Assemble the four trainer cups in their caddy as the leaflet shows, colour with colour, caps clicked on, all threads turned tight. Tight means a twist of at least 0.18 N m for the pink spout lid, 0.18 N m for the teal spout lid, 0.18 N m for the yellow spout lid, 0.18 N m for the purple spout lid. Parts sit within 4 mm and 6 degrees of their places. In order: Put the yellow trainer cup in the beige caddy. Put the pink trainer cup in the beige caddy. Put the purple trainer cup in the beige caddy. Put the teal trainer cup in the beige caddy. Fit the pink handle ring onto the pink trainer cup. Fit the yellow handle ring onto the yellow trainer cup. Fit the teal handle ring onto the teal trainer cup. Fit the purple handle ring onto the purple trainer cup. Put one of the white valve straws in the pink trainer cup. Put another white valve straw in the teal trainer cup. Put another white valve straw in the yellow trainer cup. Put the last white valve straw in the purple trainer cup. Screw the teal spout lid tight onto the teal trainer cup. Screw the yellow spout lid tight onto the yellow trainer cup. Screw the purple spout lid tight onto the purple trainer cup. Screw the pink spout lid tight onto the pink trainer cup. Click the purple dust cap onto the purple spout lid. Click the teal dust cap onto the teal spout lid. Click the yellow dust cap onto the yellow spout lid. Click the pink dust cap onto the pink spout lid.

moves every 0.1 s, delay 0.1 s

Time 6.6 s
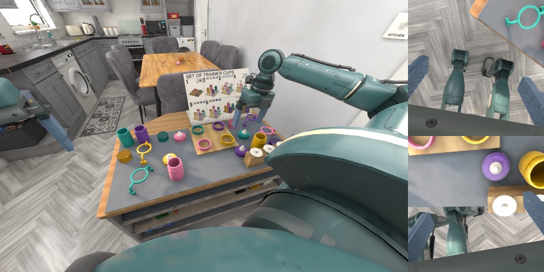C541 R542579357488599495589513543110e606536312 L423547287500600501579500562110e387505223 E462541

R488505501501493497500e491505512
R489503501501494497500
R490502502502494497500
R491501502502494497500
R493500502502495497500
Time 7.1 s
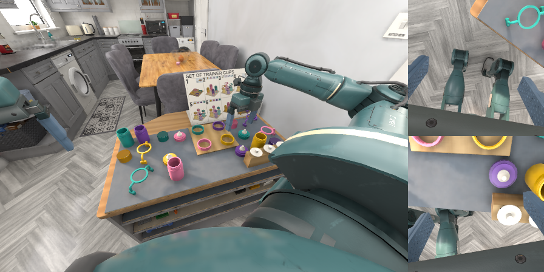C541 R535581357494600496583507555110e600538320 L423547287500600501579500562110e387505223 E462541

R494500502502496497500e494498506
R495500502502497497500e494498506
R496500501502497498500e495499505
R498500501501498498500e497501503
R499498501501498499500e498500502
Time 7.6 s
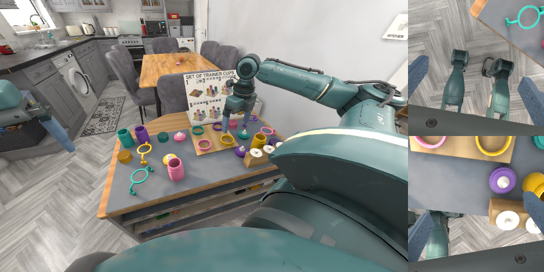C541 R532582358499600499580502561110e598539322 L423548287500600501579500562110e387506223 E462541

Re498498502
R499500500
hold
hold
hold
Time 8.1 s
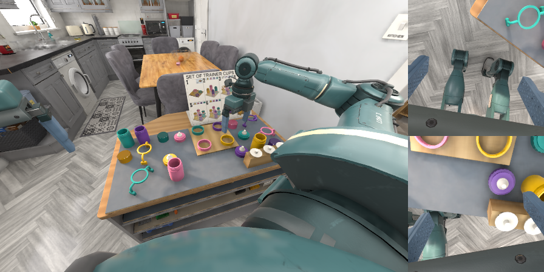C541 R532582358500600500579501562110e597539323 L423548287500600501579500562110e387506223 E462541

R507496501 L493498495500499500500
R516494503500501500486 L484499489
R529501506501502500500 L473507482500498500500
R538511508501502499474 L465518477500497500500
R543520509 L461527475499496500500
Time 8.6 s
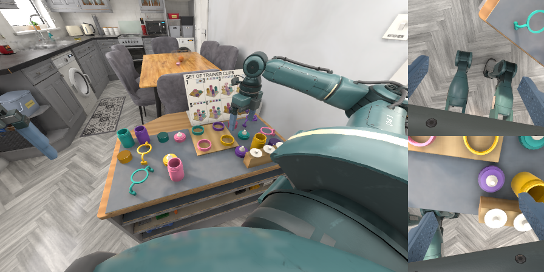C541 R543583361500600500580500560090e603538316 L413551281500600501577499564110e382510213 E462541

R543523509500501500484 L461530474499497500500e487520464
R543526509500502500500 L463532475499497500500e490519464
R541527509 L464533475500497500500
R534525507 L465536476500497500500
R525520505501501500500 L467537478499497500500
